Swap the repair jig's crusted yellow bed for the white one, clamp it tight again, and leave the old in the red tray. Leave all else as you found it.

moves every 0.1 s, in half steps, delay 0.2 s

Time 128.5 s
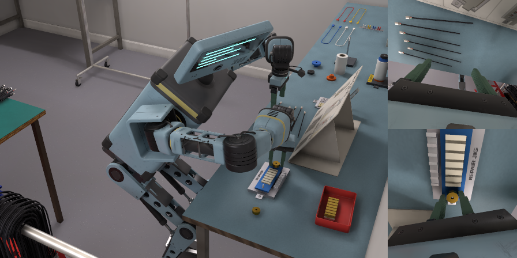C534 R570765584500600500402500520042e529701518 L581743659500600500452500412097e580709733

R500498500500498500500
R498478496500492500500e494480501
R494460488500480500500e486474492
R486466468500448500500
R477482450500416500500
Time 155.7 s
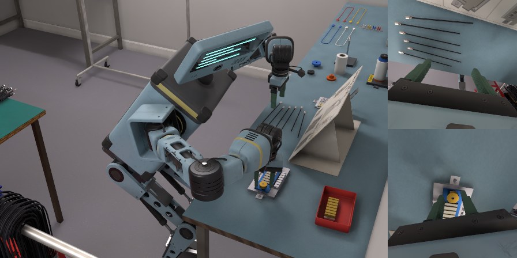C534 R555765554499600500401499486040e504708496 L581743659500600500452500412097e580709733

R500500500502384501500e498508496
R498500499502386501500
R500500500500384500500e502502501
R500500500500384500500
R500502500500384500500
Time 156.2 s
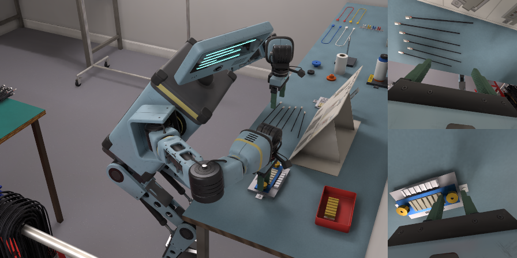C534 R555765554500600500467500406040e504710496 L581743659499600500452500412097e580709733

R500502500502384501500e502504501
R500500500502386501500
R500500500501386498500
R500502500501386498500
R500500500500386500500e500502497
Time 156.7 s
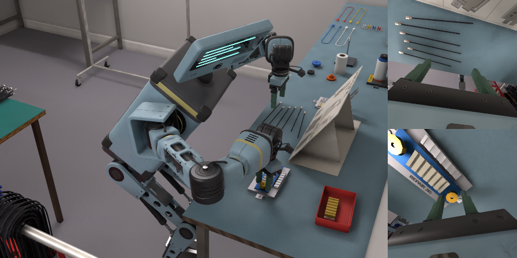C534 R555765554499600500570500428040e504712496 L581743659499600500452500412097e580709733

R500500500500384500500
R500498500502384501500
R500498500502384501500e500500500
R500500500500384500500
R500500500501384498500
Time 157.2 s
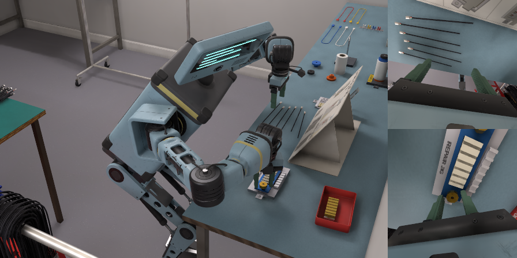C534 R555765554499600500596501530040e504714496 L581743659500600500452500412097e580709733

R500502500503386500500e497504498
R500500500500402500460
R500500500500482500500
R500500500500568500500
R500500497500608500500e499494502
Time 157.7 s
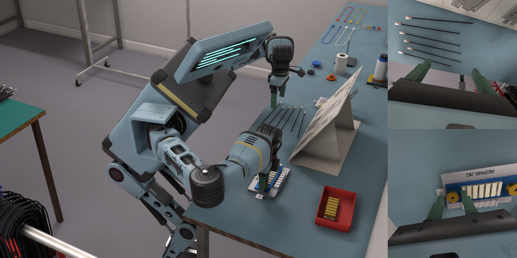C534 R555765554500600499530501595034e504715496 L581743659500600500452500412097e580709733

R500500497497616500500
R500500497497614500500
R500500497497616500500e500492500
R500500497499616502500
R500500497499614502500
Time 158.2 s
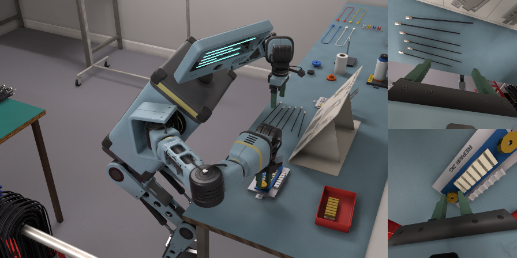C534 R555765554500600500597500526027e504713496 L581743659499600500452500412097e580709733

R500500497499616502500e502490504
R500500497499616502500
R500500497499616502500
R500500497499614502500e500494500
R501500498499616502500
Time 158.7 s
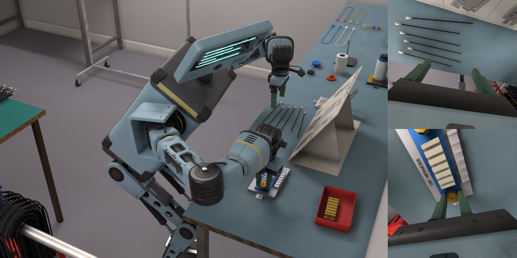C534 R555765554500600500568500427027e504712495 L581743659500600500452500412097e580709733

R501498498499616502500e500492500
R501498498497614500500
R501498498497616500500e502486504
R501498498497616500500
R501498498497616500500
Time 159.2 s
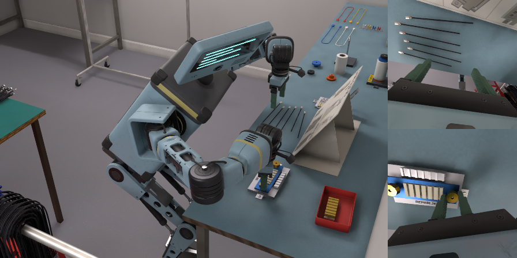C534 R555765554500600500467500406027e504710496 L581743659500600500452500412097e580709733

R498500499500616500500e498496499
R500500500500606500500
R500500500500568500500
hold
R500500500500504500500
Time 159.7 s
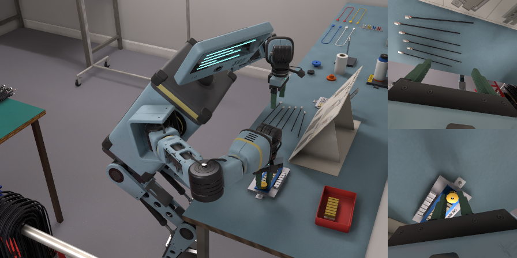C534 R555765554500600500402500478028e504709496 L581743659500600500452500412097e581710733

hold
R500500500500506500500
R500500500500528500500
R500500500499550502500
R500500500499560502500
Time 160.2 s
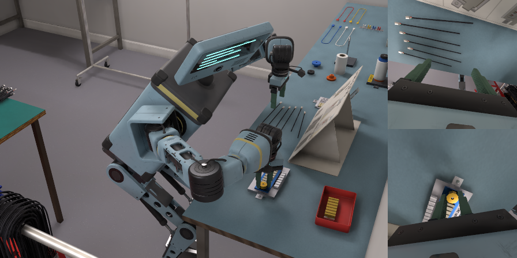C534 R555765554500600500400500492027e503709496 L581743659500600500452500412097e581710733

R500500500500560500500
R502500501500538500500
R502500501500514500500
hold
hold
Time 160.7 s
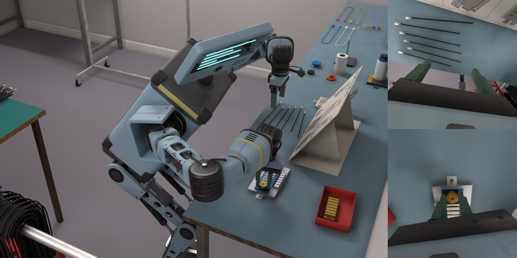C534 R555765554499600499404499529027e504709496 L581743659500600500452500412097e581710733

R500500500500500500515
hold
hold
hold
R500488500
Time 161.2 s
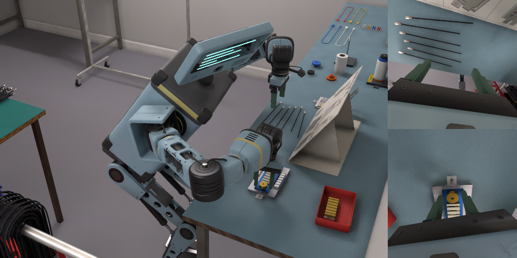C534 R555765554499600499404499529042e504709496 L581743659500600500452500412097e581710733

R500468500e496478502 Le502500501
R493448493501494498500
R480434476501482498500
R465434456500470500538
R451448441500458500500
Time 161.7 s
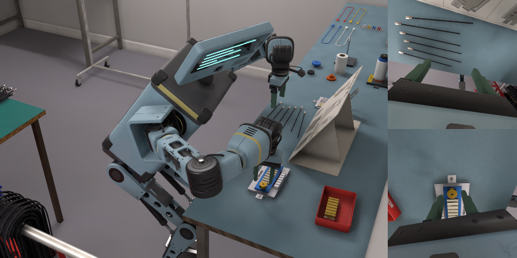C534 R553755552500600500403500523042e500704495 L581743659499600500452500412097e581710733

R447460436502454501500
R451466441502458501500
R462474454500466500500
R475484470499478502500
R485490482499488502500
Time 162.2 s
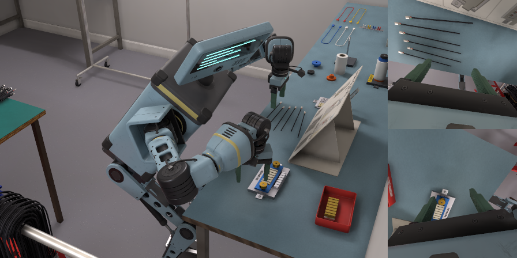C534 R540743536500600500401500486080e481705489 L581743659500600500452500412097e581710733

Re488492499
R500500497
hold
hold
hold
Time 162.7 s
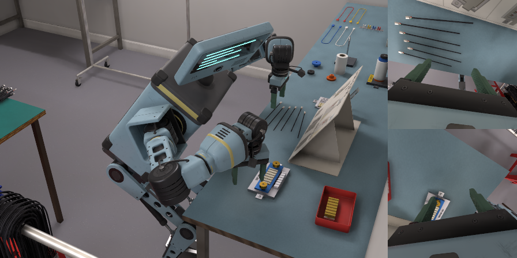C534 R538742534500600500402499481080e478705488 L581743659500600500452500412097e581710733

hold
hold
R500502500
hold
hold
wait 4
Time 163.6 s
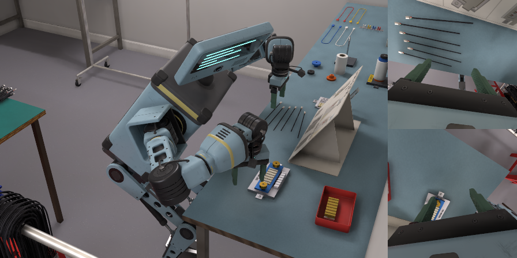C534 R538743534500600500402499481080e478705488 L581743659500600500452500412097e581710733

hold
hold
hold
hold
hold
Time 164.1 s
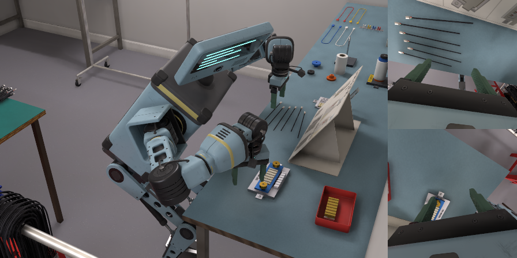C534 R538743534500600500402499481080e478705488 L581743659500600500452500412097e581710733

done
